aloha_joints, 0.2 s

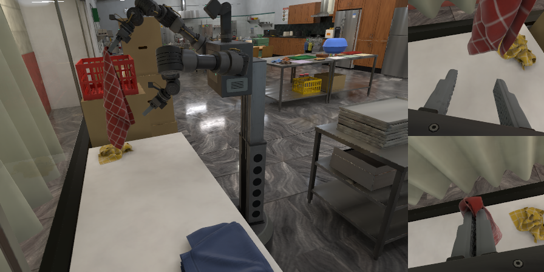R joints 131 -4 -101 65 -73 3 153, 672 24 1514, 70 10 -70, 14 -99 0, 3. L joints 102 30 -112 134 -58 -51 -17, 532 130 1197, 71 -28 -65, -37 -93 0, 49. Torso joints 938. Base. Camera 475 1471 1604, -16 -90 -40, -98 20 -5
[1.783, 0.529, -1.954, 2.331, -1.015, -0.895, -0.305, 0.45, 2.286, -0.065, -1.760, 1.126, -1.278, 0.054, 2.677, 0.03, 0.938, 0.000, 0.000, 0.000]

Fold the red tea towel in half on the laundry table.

[1.783, 0.529, -1.954, 2.331, -1.015, -0.895, -0.305, 0.45, 2.287, -0.065, -1.760, 1.127, -1.278, 0.053, 2.678, 0.05, 0.938, 0.000, 0.000, 0.000]
